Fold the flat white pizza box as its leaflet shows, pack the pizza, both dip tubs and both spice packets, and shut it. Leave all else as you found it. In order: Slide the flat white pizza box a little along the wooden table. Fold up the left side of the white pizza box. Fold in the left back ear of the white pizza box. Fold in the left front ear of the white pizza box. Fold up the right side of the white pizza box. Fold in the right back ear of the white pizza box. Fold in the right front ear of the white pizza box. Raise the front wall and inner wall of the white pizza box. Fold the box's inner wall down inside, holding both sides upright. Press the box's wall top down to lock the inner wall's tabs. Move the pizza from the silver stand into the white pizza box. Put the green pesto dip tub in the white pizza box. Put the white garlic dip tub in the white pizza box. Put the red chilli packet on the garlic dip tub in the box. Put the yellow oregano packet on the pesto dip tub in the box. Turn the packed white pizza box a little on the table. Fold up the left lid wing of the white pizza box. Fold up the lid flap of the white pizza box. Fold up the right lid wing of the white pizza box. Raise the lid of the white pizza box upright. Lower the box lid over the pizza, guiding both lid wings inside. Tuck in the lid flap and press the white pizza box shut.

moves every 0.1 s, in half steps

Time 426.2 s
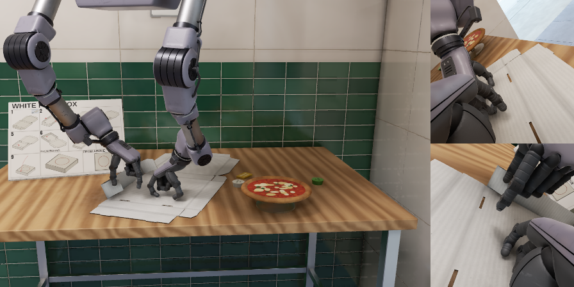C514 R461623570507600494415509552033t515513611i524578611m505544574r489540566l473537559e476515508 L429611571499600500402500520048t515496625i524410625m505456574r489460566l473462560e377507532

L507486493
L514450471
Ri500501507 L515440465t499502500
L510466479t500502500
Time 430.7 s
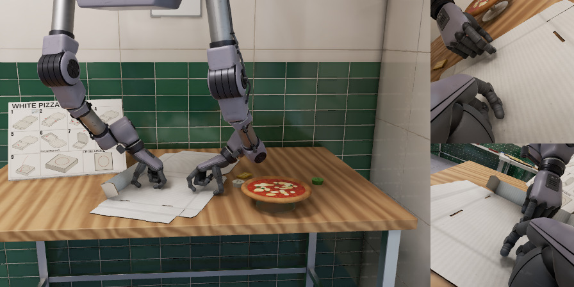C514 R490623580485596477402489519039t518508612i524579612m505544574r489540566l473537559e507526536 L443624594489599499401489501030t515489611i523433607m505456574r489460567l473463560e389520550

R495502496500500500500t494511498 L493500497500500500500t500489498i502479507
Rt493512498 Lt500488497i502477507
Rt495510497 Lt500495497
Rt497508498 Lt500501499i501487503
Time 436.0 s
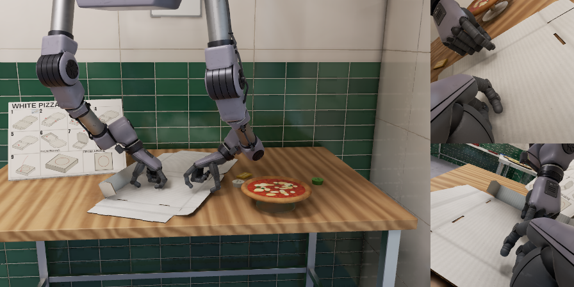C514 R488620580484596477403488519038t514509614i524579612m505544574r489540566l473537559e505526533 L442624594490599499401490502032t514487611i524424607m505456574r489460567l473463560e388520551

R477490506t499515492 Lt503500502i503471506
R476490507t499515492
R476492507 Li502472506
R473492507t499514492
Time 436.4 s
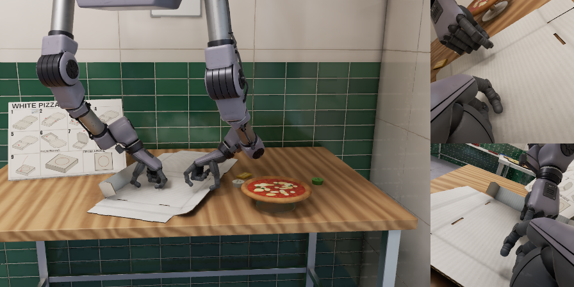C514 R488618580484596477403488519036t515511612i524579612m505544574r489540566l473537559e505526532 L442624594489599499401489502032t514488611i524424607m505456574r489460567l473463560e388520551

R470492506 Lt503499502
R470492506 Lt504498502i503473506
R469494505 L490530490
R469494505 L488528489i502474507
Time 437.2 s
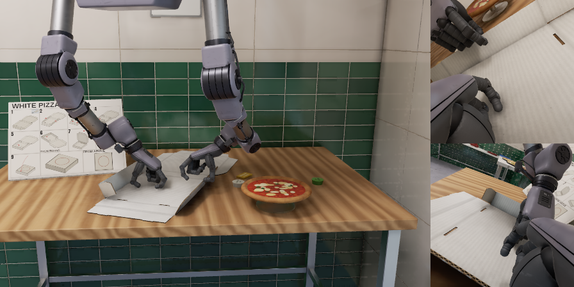C514 R484613582483596477403488519028t516519607i524579612m505544574r489540566l473537559e502525530 L441624594490599499401490502032t517485612i524420608m505456574r489460567l473463560e387520551

R459494507500500507500t496503501 L483524493
R457496508502500513500t497502502 L483522493t500501500i501483507
R458498510503500515500t498502502 L485522493t499502499i501486507
R459506511t499503502 Lt497502499i501489507
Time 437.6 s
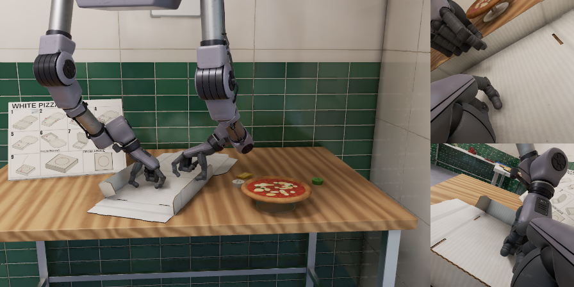C514 R477612583478595478403482519031t513516609i524579612m505544574r489540566l473537559e498526531 L440623594490600499400490501034t518485612i524416609m505456574r489460567l473463560e386520550

R458518510t500503502 L488524494i501491507
R462530509 Li500492507
R470530506t501502502 Li500494507
R481520501t501500502 L488526494502502510500i500495507
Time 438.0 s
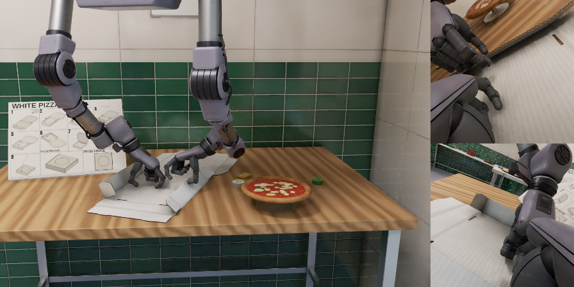C514 R470615586476595478404480519031t515516609i524579612m505544574r489540566l473537559e495527535 L440623594491600499400491501035t516487612i524417610m505456574r489460567l473463560e386520550

R486514498t499500503 Li500495507
Li500495507
Rt498500504
R497504492500500503500t498499505 Li500496507
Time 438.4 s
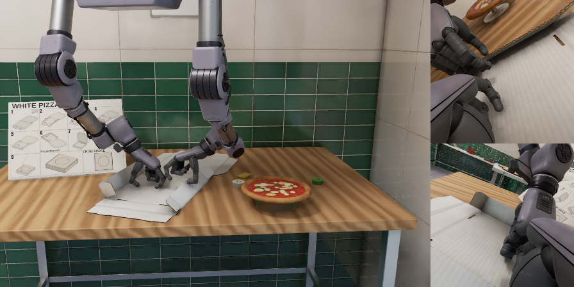C514 R470615586477595479404481519031t516516609i524579612m505544574r489540566l473537559e494527535 L441623594491600499400491501034t516487612i524419610m505456574r489460567l473463560e387520550

R518484487499500498500
R544472486497504492500t498496505i500501502 Li500497507
R561480496500512486500t498493507i500505507 Li500498507
R562492515504522485500t499490510i500508511 Li500499507
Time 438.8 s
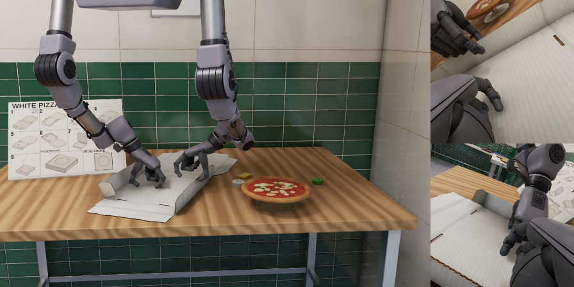C514 R481611585484597480404489525039t514510618i524583618m505544574r489540566l473537559e499526529 L441623594491600499400491501034t516487612i524419611m505456574r489460567l473463560e387520550

R549498542510536486500t500491509i500505510 Li500499507
R538500561515546487500t501495505i500504506 Li500500507
R529502565518548487500t502499501i500502502
R528504568517552486500
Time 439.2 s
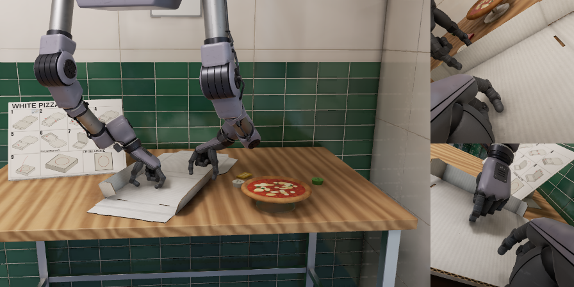C514 R490611599489599495417494555048t515503625i524589626m505544574r489540566l473537559e502525526 L441623594491600499400491501034t516487612i524420611m505456574r489460567l473463560e387520550

R526504572517552486500 Li500500507
R525508578514546488500
R523516592503542490500
R518522599497538492500
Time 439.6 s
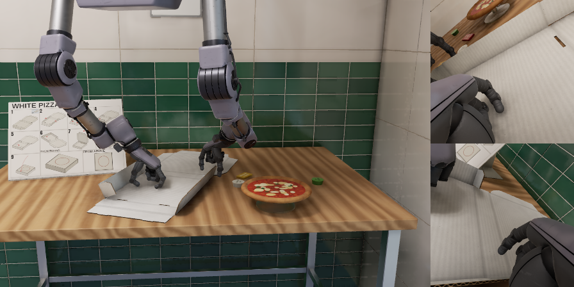C514 R496613615496600502437496577049t515503624i524590625m505544574r489540566l473537559e500526531 L441623594491600499400491501033t516487612i524421612m505456574r489460567l473463560e387520550

R515522595495534493500 Li500499506
R502514577495526493500
R473494553498512497500
R450480530
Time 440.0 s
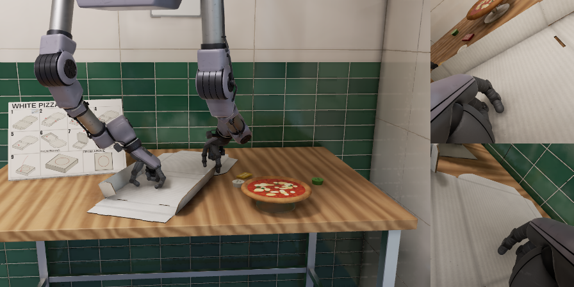C514 R496615632500600500452500588049t515503624i524590625m505544574r489540566l473537559e498528544 L441623594491600499400491501033t516487612i524421612m505456574r489460567l473463560e387520550

R438476509
R436480489
R442484465
R456490451
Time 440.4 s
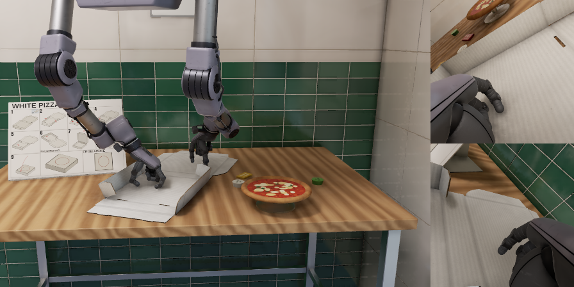C514 R484610628500600500452500588049t514503624i524590625m505544574r489540566l473537559e489527540 L441623594491600499400491501033t516487612i524421612m505456574r489460567l473463560e387520550

R471498445
R488506445 Li500498506
R505512448
R515514458
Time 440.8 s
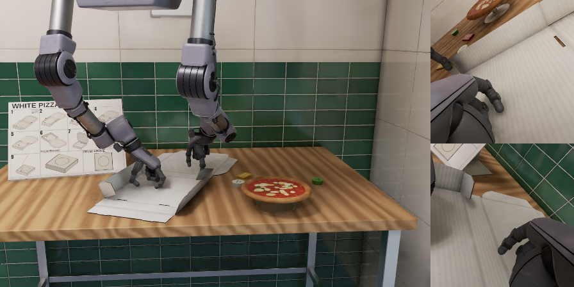C514 R483611617500600500452500588048t515504624i524590625m505544574r489540566l473537559e487525529 L441623594491600499400491501034t516487612i524420612m505456574r489460567l473463560e387520550

R517512471t501498500
R513510481
Rt500498500
R493492497500498500500
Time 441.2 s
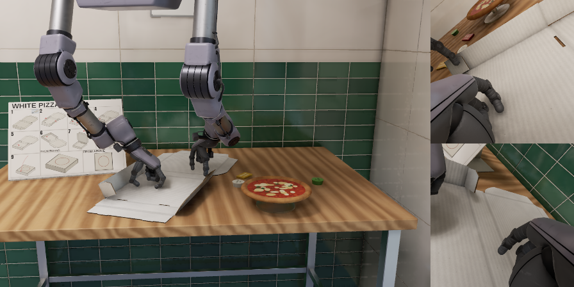C514 R486613614500600500452500588048t516504624i524590625m505544574r489540566l473537559e489525527 L441623594491600499400491501034t516487612i524420612m505456574r489460567l473463560e387520550

R483468500500492500500
R478452489500484500500
R480456458500474500500
R486470424498466501500t499500500 Li500499506
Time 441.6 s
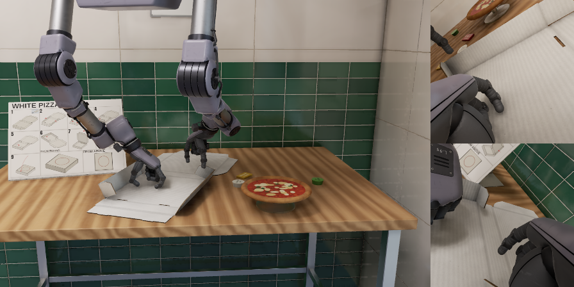C514 R483604608501600500439500579049t516502624i524590625m505544574r489540566l473537559e488523521 L441623594491600499400491501034t516487612i524420612m505456574r489460567l473463560e387520550

R494488401498462501500
R499498391500462503500
R501502387500462503500
R498506389500464500500
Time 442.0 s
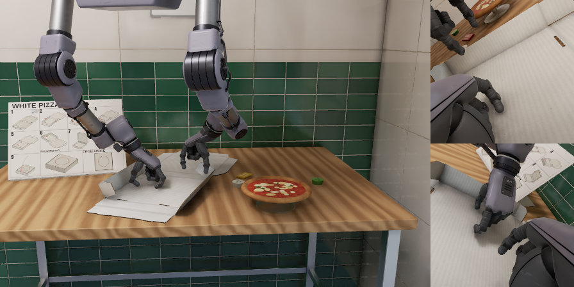C514 R483603584500600500419500559049t515503624i524590625m505544574r489540566l473537559e493517507 L441623594491600499400491501034t516487612i524420612m505456574r489460567l473463560e387520550

R489514390500470500500
R482522393498476501500
R474526393498480501500
R471530396500484500500
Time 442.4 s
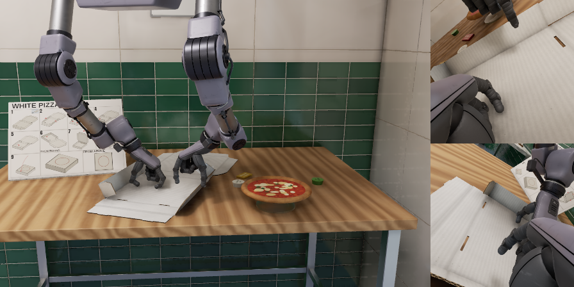C514 R480607561500600500410500543049t515503624i524590625m505544574r489540566l473537559e493509495 L441623594491600499400491501034t516487612i524420612m505456574r489460567l473463560e387520550

R468534398500486500500
R465536412498488501500
R459538438498492501500
R452528466
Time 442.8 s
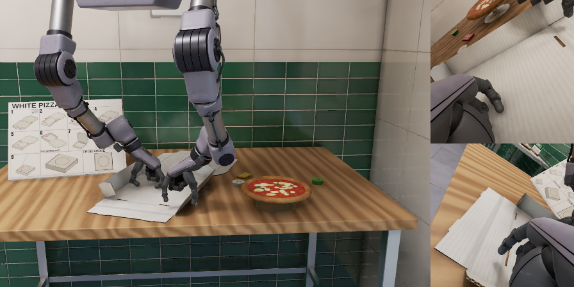C514 R474614545500600500407500537049t515503624i524590625m505544574r489540566l473537559e488505491 L441623594491600499400491501034t516487612i524420612m505456574r489460567l473463560e387520550

R440504484
R438484502
R443476523500500500500
R454478539
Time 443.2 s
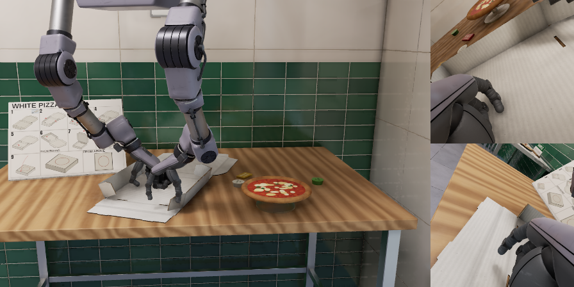C514 R461612546500600500407500537050t515502624i524590625m505544574r489540566l473537559e479503491 L441623594491600499400491501034t516487612i524420612m505456574r489460567l473463560e387520550

R469482556
R488490562
R503496557t500502500
R514502544
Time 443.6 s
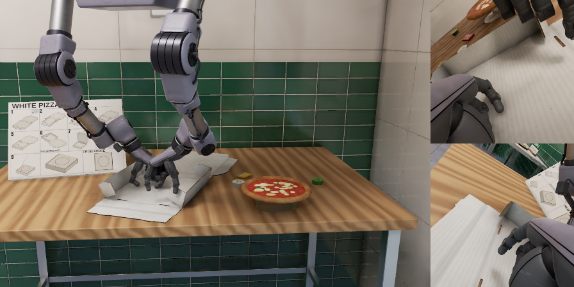C514 R459610559500600500407500537049t516503624i524590625m505544574r489540566l473537559e475507496 L441623594491600499400491501034t516487612i524420612m505456574r489460567l473463560e387520550

R520506532
R515506519
R507504510t499500500
R493488497t498500500
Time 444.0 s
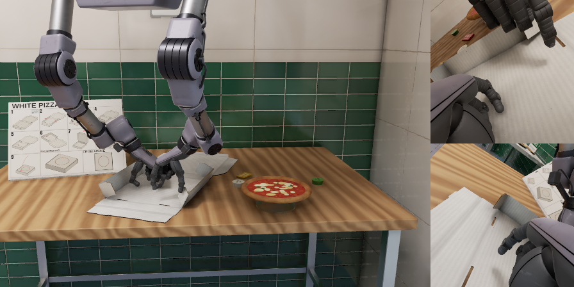C514 R463611562500600500407500537048t516504624i524590625m505544574r489540566l473537559e479510499 L441623594491600499400491501034t516487612i524420612m505456574r489460567l473463560e387520550

R477452484
R469440473498504501500t499502497i500497496
R478470469500512503500t501504493i500494493
R492498474499516506500t501504493i500495493
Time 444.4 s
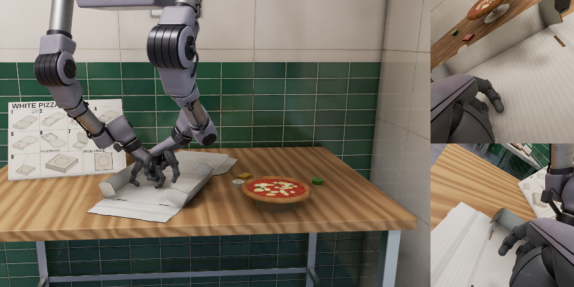C514 R459602557499600499409499542041t515508620i524584620m505544574r489540566l473537559e474503492 L441623594491600499400491501034t516487612i524420612m505456574r489460567l473463560e387520550

R496504483t501504493i500496493
R497502495t500504493i500496493
Rt500506499i500495499m500500499
Rt500500499i500500499m500499500
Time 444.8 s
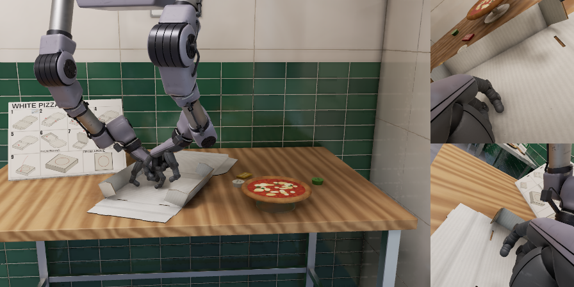C514 R459603556498600499410498544034t516513613i524580614m505544574r489540566l473537559e475502491 L441623594491600499400491501034t516487612i524420612m505456574r489460567l473463560e387520550

Rt500502499i500497499
Rt500509497i499491496m500500498r500500498l500500498
R492500499t500499499i500501499m500501500r500500501l500500501 Li500498506
R490500500t500498499r500500501l500500501
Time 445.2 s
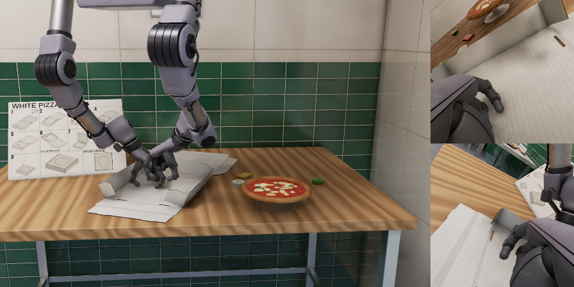C514 R458603556497600499410498544029t516516612i524576612m505544573r489540566l473537559e475502491 L441623594491600499400491501034t516487612i524420612m505456574r489460567l473463560e387520550

Rt500495499i501505500m500500501r500500501l500500501
hold
hold
hold
R493510473499520506500
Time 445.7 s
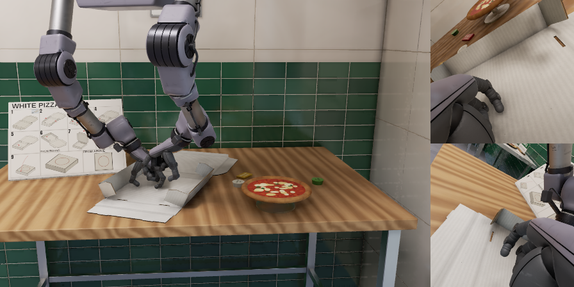C514 R458602556498600499410498544033t516513611i524579612m505544574r489540566l473537560e474502491 L441623594491600499400491501034t516487612i524420612m505456574r489460567l473463560e387520550

R492520447498540511500
R495524433496546512500
R496522435498548511500
R495522433497548510500
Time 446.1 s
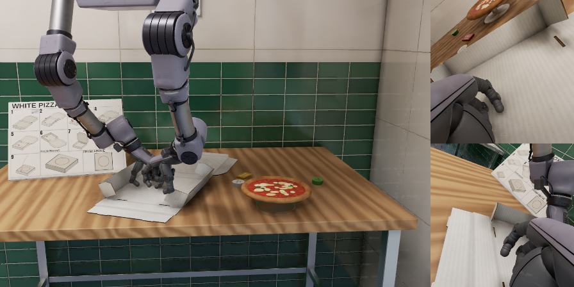C514 R457607542487599500432491573033t516513611i524579612m505544574r489540566l473537560e473496486 L441623594491600499400491501034t516487612i524420612m505456574r489460567l473463560e387520550

R493524434495546511500
R494530439495544511500
R495538447496538508500
R494552467498524504500
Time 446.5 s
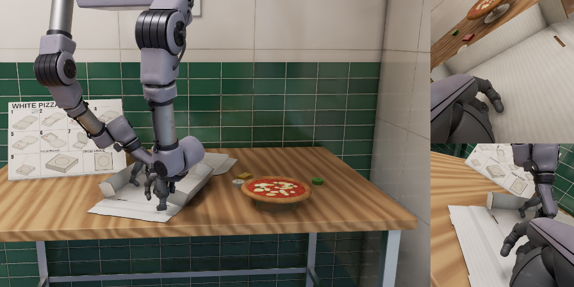C514 R457615530480598502458490590033t516513611i524579612m505544574r489540566l473537560e469495487 L441623594491600499400491501034t516487612i524420612m505456574r489460567l473463560e387520550

R496560488500510500500 Li500499506
R496548498
R494530499
R494514499
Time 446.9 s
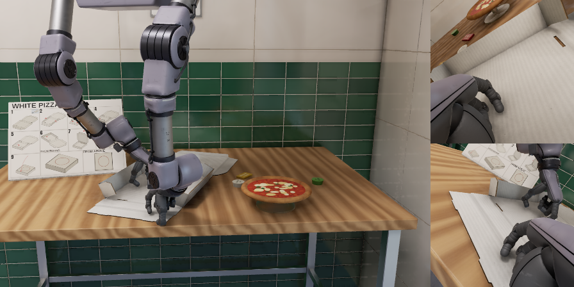C514 R457623530480598503460489591033t516513611i524579612m505544574r489540566l473537560e471503494 L441623594491600499400491501034t516487612i524420612m505456574r489460567l473463560e387520550

hold
hold
hold
R497504510
R499504516t499499502
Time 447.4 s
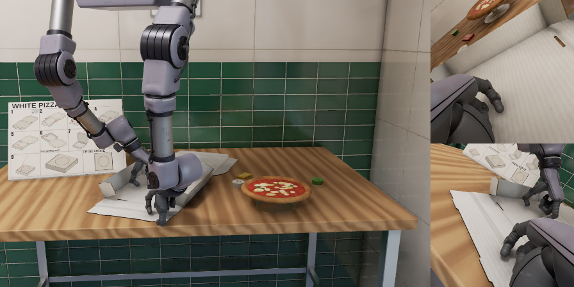C514 R457623530480598502460490591032t516514610i524579612m505544574r489540566l473537560e470503494 L441623594491600499400491501034t516487612i524420612m505456574r489460567l473463560e387520550

R502504523t499499502
R502502523t498499502
R501496519
R500490514t495501501
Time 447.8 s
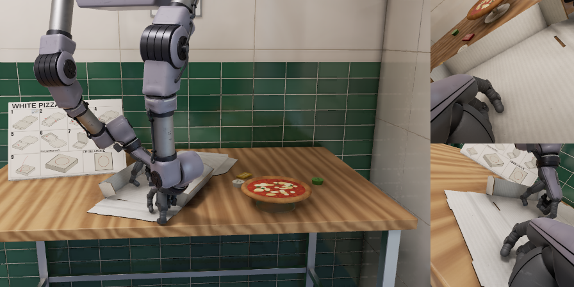C514 R458623532480598501460491591036t519511612i524579612m505544574r489540566l473537560e470503494 L441623594491600499400491501034t516487612i524420612m505456574r489460567l473463560e387520550

R499486513t494503500
R500482510t494505499
R501478512t493506498
R502476513
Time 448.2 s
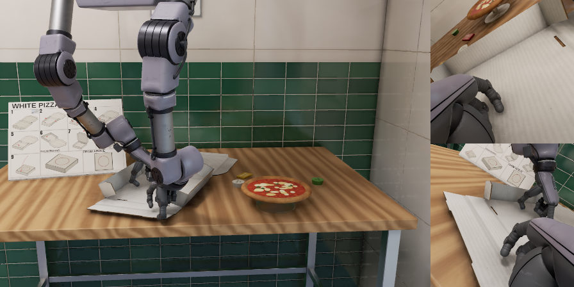C514 R457620533480598502460491591037t518510613i524579612m505544574r489540566l473537560e470500491 L441623594491600499400491501034t516487612i524420612m505456574r489460567l473463560e387520550

R501472516t493506497
R502466520t493506497
R506456525t493506497
R507450534t494506497
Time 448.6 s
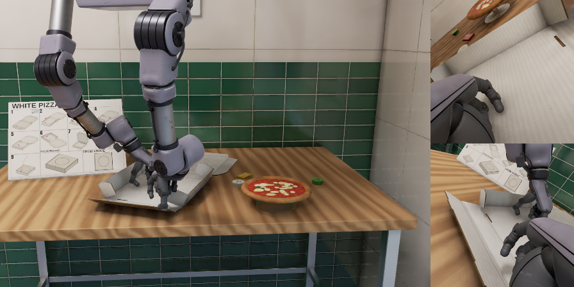C514 R458612535480598501460491591034t516513612i524579612m505544574r489540566l473537560e469495487 L441623594491600499400491501034t516487612i524420612m505456574r489460567l473463560e387520550

R509446545
R513446554
R517452566
R520460574
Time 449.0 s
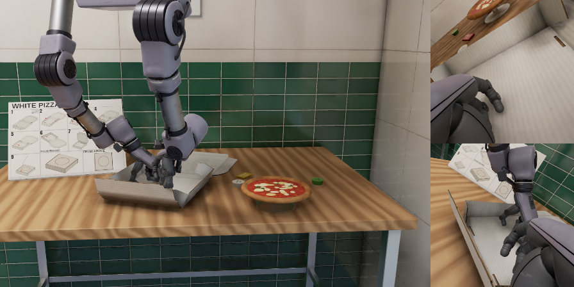C514 R461600545481598501460491591031t513515609i524579612m505544574r489540566l473537560e469490483 L441623594491600499400491501034t516487612i524420612m505456574r489460567l473463560e387520550

R519474577505500504500t498503500
R519484577508500504500t499502500
R521498578511500505500t500501501
R519510577509500506500t501500501
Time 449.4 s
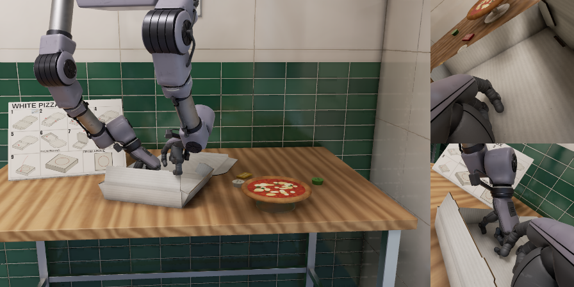C514 R466597561479597506461486591031t512516610i524579612m505544574r489540566l473537560e474496486 L441623594491600499400491501034t516487612i524420612m505456574r489460567l473463560e387520550

R517526569505500504500t501500501
R514540558t501501501
R507550541
R502556523
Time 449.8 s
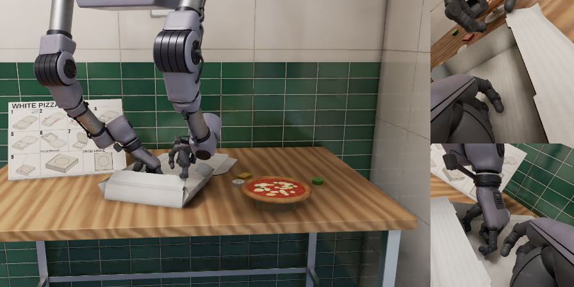C514 R470604573477597508461483591033t515513611i524579612m505544574r489540566l473537560e477507495 L441623594491600499400491501034t516487612i524420612m505456574r489460567l473463560e387520550

R497560507t500502500
R494556495
R491538491t500501501
Rt500500501
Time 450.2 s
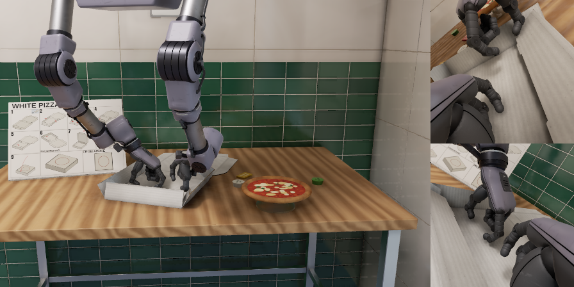C514 R470614574477597508461483590032t515515610i524579612m505544574r489540566l473537560e478512502 L441623594491600499400491501034t516487612i524420612m505456574r489460567l473463560e387520550

hold
hold
R495480496t501500500
R493454497
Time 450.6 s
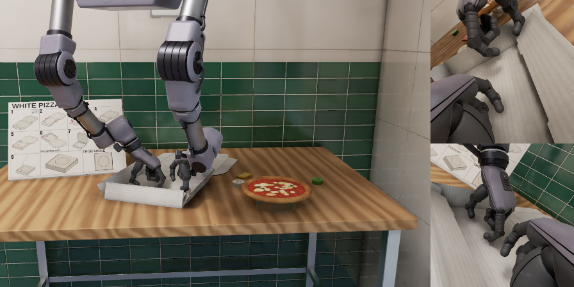C514 R470613574477597508461484590032t515515611i524579612m505544574r489540566l473537560e478511501 L441623594491600499400491501034t516487612i524420612m505456574r489460567l473463560e387520550

R494436495500500500500t501499500
R492432496497500500500
R494432495497500500500
R494444495497498500500t500498502i500502502 L479526495t500502502i500496508
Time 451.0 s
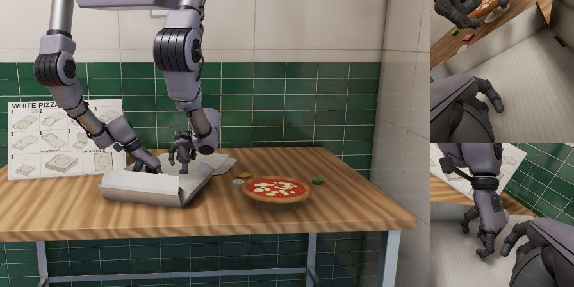C514 R470599574479597506461485591032t516514611i524579612m505544574r489540566l473537560e477504492 L441623594491600499400491501034t516487612i524420612m505456574r489460567l473463560e387520550

R496466491500490503500t499494507i500505507 L479516495t499505507i500493512
R498488487503480505500t499496505i500501502 L478504496t500503506i500498508
R500496478507466507500t500497504i500503504 L479486495t500503504i500495508
R502498472509454509500t500496506i500505507 L483466497t500504506i500495508
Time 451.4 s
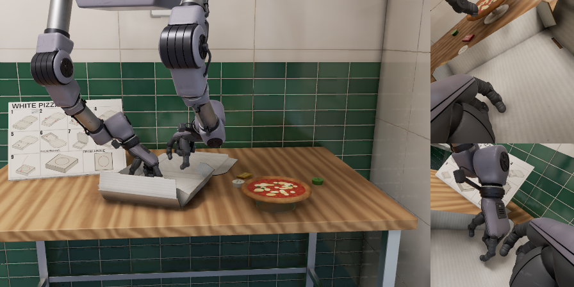C514 R469594571475597505447482583039t515509617i524582616m505544574r489540566l473537560e483503490 L438620594489599499401489502040t515491618i524416621m505456574r489460567l473463560e385519548

R505498469509448509500t500494507i500508509 L490446500501502504500t500507506i501493506
R507498471507446510500t500491506i501508506 L490442497500504500500t500510505i501492502
R507498471508446511500t500490502i501510502 L481450484497512492500t500510502i501491499
R505498469510446510500t500489500i501511500 L474460474494518485500t500509501i501490499
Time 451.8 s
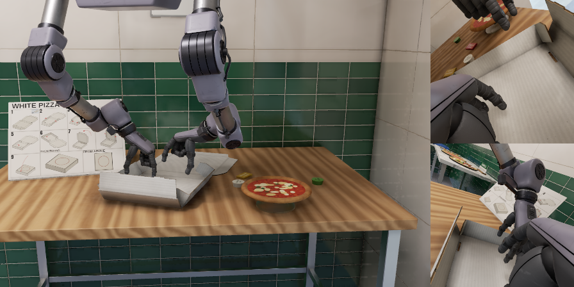C514 R470593564468595500421473555055t515499624i525595626m505544574r489540566l473537560e493507493 L435608592490599499401490506056t515502625i525405626m505456574r489460567l473463560e381515541

R504500471509446509500t500490499i501509499 L467468467493520480500t500508499i501491499
R504500471507446510500 L464470462492522479500t500506499
R504498471507446510500 L465470461494524477500
R504498471509446509500 L466472462494524477500
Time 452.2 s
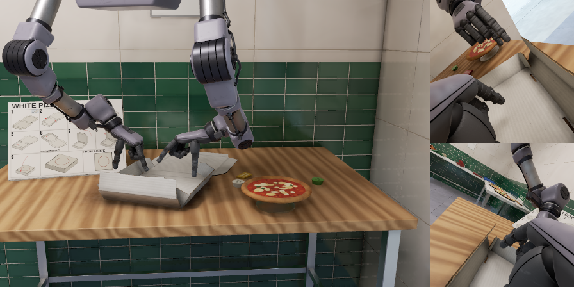C514 R471592557463593492408465517069t515489623i526603625m505544574r489540566l473537560e499511498 L429600584505600495403506523069t515511623i526397625m505456574r489460567l473463560e371511539

R504500471509446509500 L465472461492524479500
R502500472507446510500 L464472462491526477500
R503500476507452510500 L465478464491528477500
R502502479506462508500 L464484466491534480500
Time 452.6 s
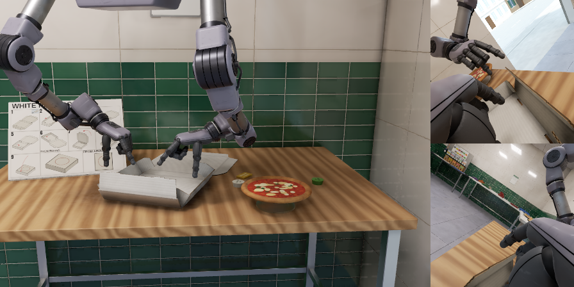C514 R472592551462591485410459483069t515489623i526603625m505544574r489540566l473537560e499515504 L423595577518598488410521538069t515511623i526397625m505456574r489460567l473463560e361508540

R501506487502476503500 L467492470489540484500
R499512496 L467502474487546485500
R500516500500496500500 L467510477486548488500
R500522500 L471518479488546489500
